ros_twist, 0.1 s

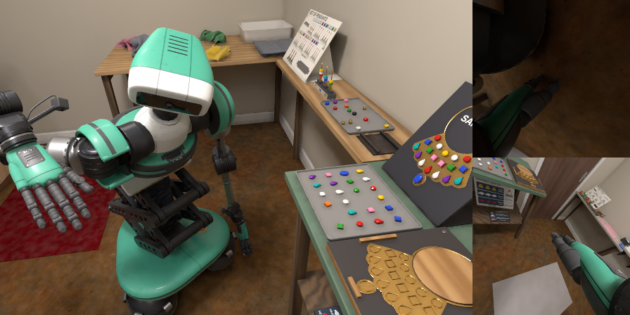R 342 -377 921, 0 1 -100, 100 0 0, 30, tips 55 104 74, 27 143 97, 5 153 102, -18 145 97, -40 123 85. L 168 402 67, 28 74 -62, -27 68 69, 48, tips 68 -88 86, 34 -146 93, 5 -157 97, -23 -148 93, -49 -124 82. Base. Camera 942 -469 1334, -59 59 -55, 73 69 -4

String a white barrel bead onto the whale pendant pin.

right_twist: {linear: {x: 0.000, y: 0.000, z: 0.000}, angular: {x: 0.00, y: 0.00, z: 0.00}}
right_gripper: {position: 0.029}
right_thumb: {thumb_x: 0.000, thumb_y: 0.000, thumb_z: 0.000}
right_index: {index_x: 0.000, index_y: 0.000, index_z: 0.000}
right_middle: {middle_x: 0.000, middle_y: 0.000, middle_z: 0.000}
right_ring: {ring_x: 0.000, ring_y: 0.000, ring_z: 0.000}
right_little: {little_x: 0.000, little_y: 0.000, little_z: 0.000}
left_twist: {linear: {x: 0.000, y: 0.000, z: 0.000}, angular: {x: 0.04, y: 0.05, z: 0.00}}
left_gripper: {position: 0.049}
left_thumb: {thumb_x: 0.000, thumb_y: 0.000, thumb_z: 0.000}
left_index: {index_x: 0.000, index_y: 0.000, index_z: 0.000}
left_middle: {middle_x: 0.000, middle_y: 0.000, middle_z: 0.000}
left_ring: {ring_x: 0.000, ring_y: 0.000, ring_z: 0.000}
left_little: {little_x: 0.000, little_y: 0.000, little_z: 0.000}
cmd_vel: {linear: {x: 0.000, y: 0.000}, angular: {z: 0.00}}
